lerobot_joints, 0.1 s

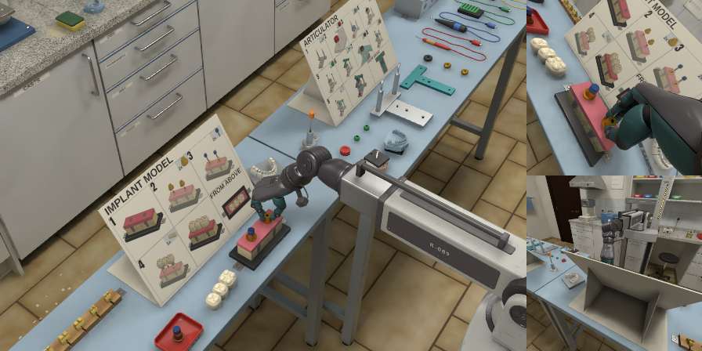R joints 9 87 87 22 -56 -38, 707 -27 964, 0 0 -100, 92 38 0, 10, tips 14 33 121, 24 58 122, 6 59 122, -8 29 64, -17 31 56. Torso joints 689. Base. Camera 118 890 2227, 38 -59 -71, -84 -54 -1
{"j1.pos": 8.6, "j2.pos": 87.4, "j3.pos": 86.7, "j4.pos": 22.0, "j5.pos": -56.5, "j6.pos": -38.2, "grip.pos": 11, "thumb_x.pos": 14.3, "thumb_y.pos": 33.3, "thumb_z.pos": 121.2, "index_x.pos": 24.1, "index_y.pos": 58.5, "index_z.pos": 122.1, "middle_x.pos": 6.1, "middle_y.pos": 58.8, "middle_z.pos": 122.4, "ring_x.pos": -7.7, "ring_y.pos": 28.9, "ring_z.pos": 64.1, "little_x.pos": -16.7, "little_y.pos": 31.0, "little_z.pos": 56.3, "t1.pos": 688.8, "forward.pos": 0.0, "left.pos": 0.0, "turn_left.pos": 0.0}

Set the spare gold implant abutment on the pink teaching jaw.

{"j1.pos": 8.6, "j2.pos": 87.1, "j3.pos": 86.8, "j4.pos": 22.1, "j5.pos": -56.2, "j6.pos": -38.3, "grip.pos": 0, "thumb_x.pos": 16.9, "thumb_y.pos": 45.9, "thumb_z.pos": 116.5, "index_x.pos": 22.3, "index_y.pos": 50.6, "index_z.pos": 120.1, "middle_x.pos": 5.9, "middle_y.pos": 54.3, "middle_z.pos": 120.4, "ring_x.pos": -8.0, "ring_y.pos": 29.1, "ring_z.pos": 62.8, "little_x.pos": -16.7, "little_y.pos": 31.2, "little_z.pos": 57.4, "t1.pos": 688.8, "forward.pos": -0.1, "left.pos": 0.0, "turn_left.pos": 0.0}
